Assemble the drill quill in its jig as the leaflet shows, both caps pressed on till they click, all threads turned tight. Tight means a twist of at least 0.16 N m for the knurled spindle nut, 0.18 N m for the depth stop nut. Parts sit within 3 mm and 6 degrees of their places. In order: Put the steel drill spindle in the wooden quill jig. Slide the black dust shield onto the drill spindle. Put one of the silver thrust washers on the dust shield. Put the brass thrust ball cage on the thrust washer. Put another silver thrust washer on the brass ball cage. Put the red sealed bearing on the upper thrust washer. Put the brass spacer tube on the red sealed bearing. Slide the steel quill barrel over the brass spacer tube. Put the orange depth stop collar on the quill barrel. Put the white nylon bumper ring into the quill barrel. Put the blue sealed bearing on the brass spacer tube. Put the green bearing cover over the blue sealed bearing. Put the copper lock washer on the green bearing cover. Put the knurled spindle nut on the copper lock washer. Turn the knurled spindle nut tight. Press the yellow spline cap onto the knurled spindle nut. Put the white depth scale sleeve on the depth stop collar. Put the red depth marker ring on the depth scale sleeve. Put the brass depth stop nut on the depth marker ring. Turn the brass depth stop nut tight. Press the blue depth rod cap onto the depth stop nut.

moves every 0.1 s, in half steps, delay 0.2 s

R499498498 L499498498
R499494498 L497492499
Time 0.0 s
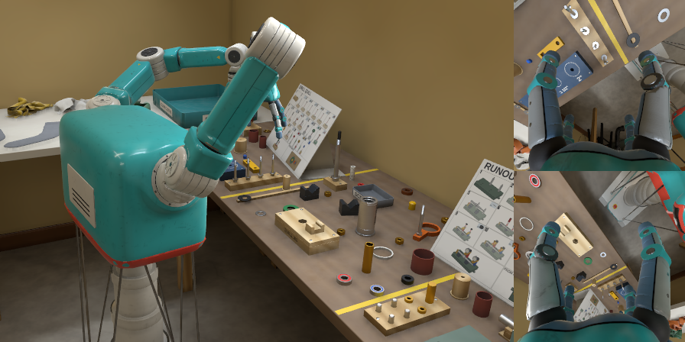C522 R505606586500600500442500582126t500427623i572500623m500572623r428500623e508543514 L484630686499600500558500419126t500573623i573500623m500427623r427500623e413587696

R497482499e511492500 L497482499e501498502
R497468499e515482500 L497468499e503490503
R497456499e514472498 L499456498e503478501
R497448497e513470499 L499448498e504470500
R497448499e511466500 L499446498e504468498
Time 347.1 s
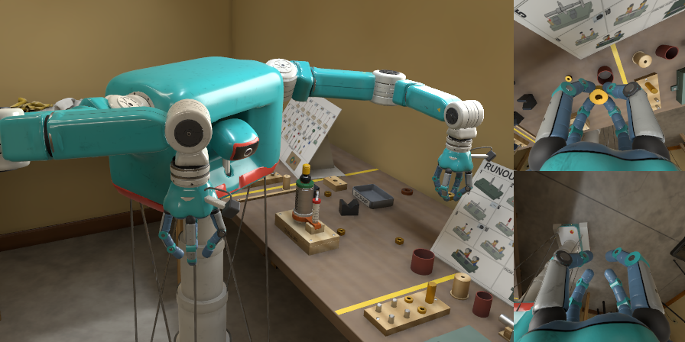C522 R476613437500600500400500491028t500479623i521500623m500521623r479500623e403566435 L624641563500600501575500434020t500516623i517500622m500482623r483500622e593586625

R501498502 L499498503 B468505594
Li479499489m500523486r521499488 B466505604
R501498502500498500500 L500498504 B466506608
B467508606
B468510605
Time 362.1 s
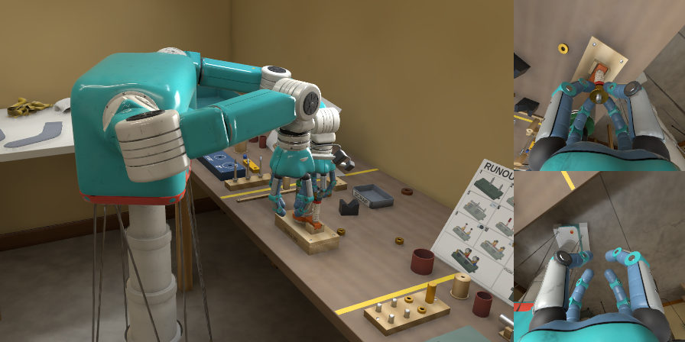C522 R517613479500600500427500432028t500479623i521500623m500521623r479500623e462565433 L544654586500600501510501400020t500517623i518500623m500483622r484500623e513591651

L497496499500610500500
L498496501500612500500
L498496501500612500500
L497496499500612500500e500502500
L499496498500612500500
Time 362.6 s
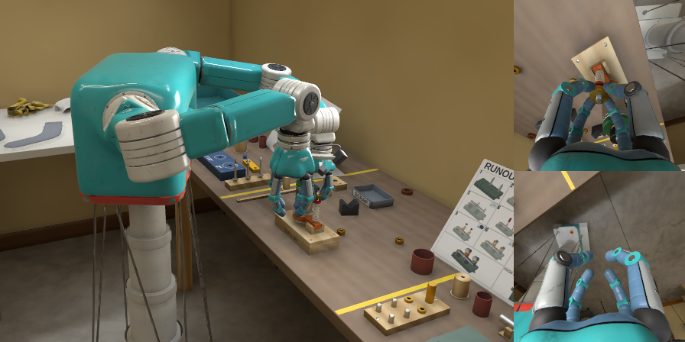C522 R517613479500600500427500432028t500479623i521500623m500521623r479500623e462565433 L544654586500600500420500440020t500517623i518500623m500483622r484500623e513589651

L499496498502612499500
L498496501502612499500
L497496499500610500500
L498496501500610500500
L500496500500604500500
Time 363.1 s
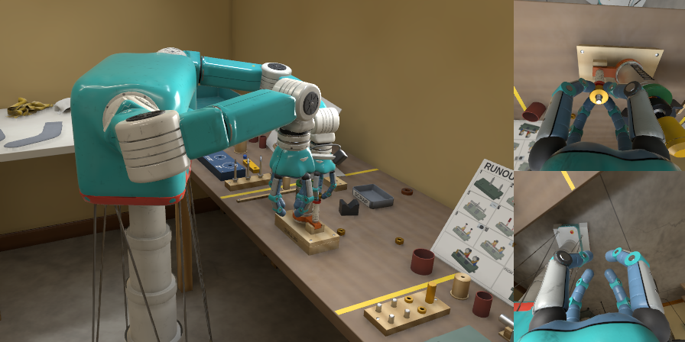C522 R517613479500600500427500432028t500479623i521500623m500521623r479500623e462566433 L544655586500600501407500537020t500517623i518500623m500483622r484500623e513589651

L500496500500568500500
L497496499i477500487m501521488
Lm501521488
L497496499502500499500m501521488
Lm501521488
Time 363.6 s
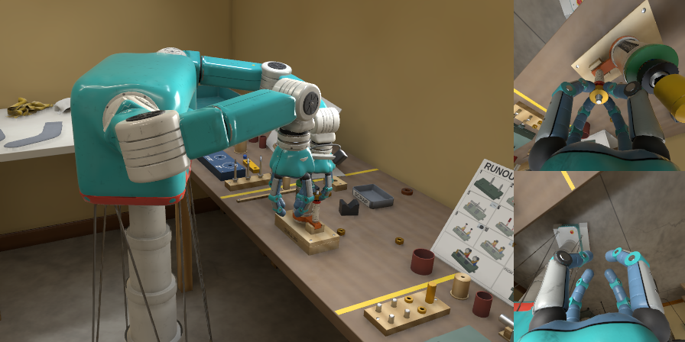C522 R517613479500600500427500432028t500479623i521500623m500521623r479500623e462566433 L544655586500600500445500583020t500517623i518500623m500483622r484500623e513588651

Lt500489495i482500491m501516492r516500492
L500494500500494500500t500496499i494500498m500506498r506500498
L499492498500482500500t500501500i501500500m500499500r499500500
L499490498499446498500t500502500i502500500m500498500r498500500
L499490498499410498500t500503499i503500499m500497499r497500499
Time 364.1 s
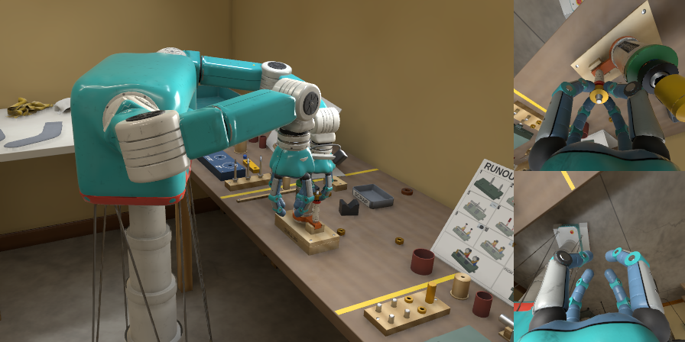C522 R517613479500600500427500432028t500479623i521500623m500521623r479500623e462566433 L544654586500600501442499581022t500518623i518500623m500482623r483500623e513588650

L498492501498392501500
L498494501498390501500m500498500
L498496501500390500500i501500500
L497494499500388500500
L497494499500388500500
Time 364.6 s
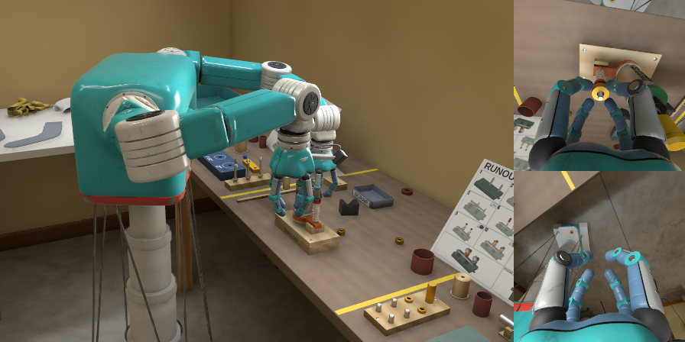C522 R517613479500600500427500432028t500479623i521500623m500521623r479500623e462566433 L544653585500600500400500510029t500521623i521500623m500479622r479500623e513587651

L498494501500388500500
L498494501500390500500r499500500
L500494500499390498500m500499500e499508503
L500496500499388498500t500501500
L498498501500388500500t500501501r499500501
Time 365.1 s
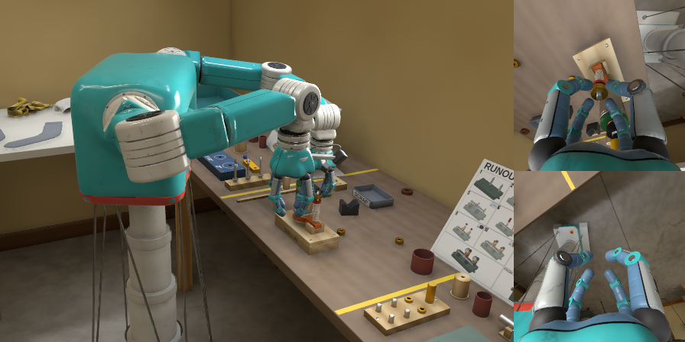C522 R517613479500600500427500432028t500479623i521500623m500521623r479500623e462566433 L544652585500600501440500420029t500521622i522500623m500479623r479500623e513588651

L497498499500388500500i501500501
L497498499500388500500
L498496501500390500500
L499496503500390500500
L498498501499388498500
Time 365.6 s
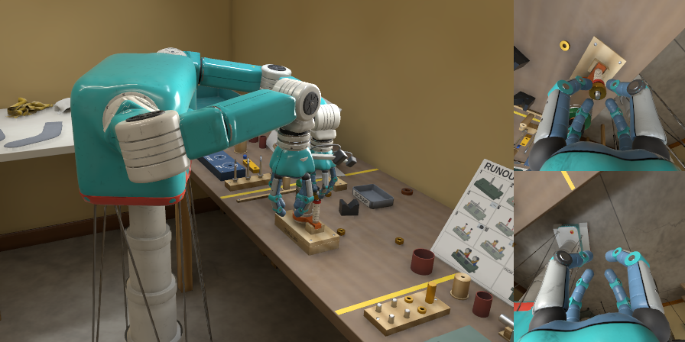C522 R517613479500600500427500432028t500479623i521500623m500521623r479500623e462566433 L544652585500600501538501407031t500522623i523500623m500478623r478500623e513590651

L498498501499388498500
L498498501500388500500
L498500501500388500500
L499502498500390500500e497518497
L499502498500388500500
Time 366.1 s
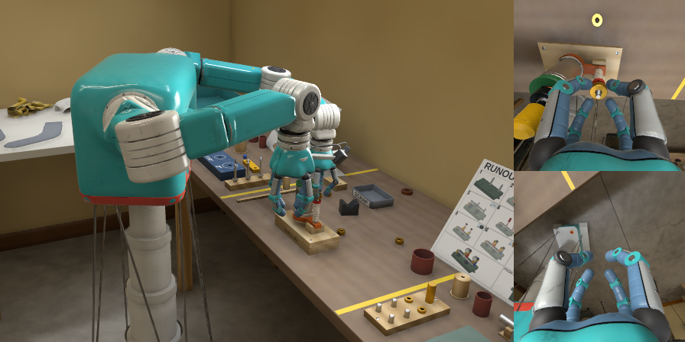C522 R517613479500600500427500432028t500479623i521500623m500521623r479500623e462566433 L544652586500600500599500484031t500522623i523500624m500478623r478500624e513591651

L498502501500388500500
L498500501500390500500
L497500499500390500500
L497502499500388500500
L498502501499390498500
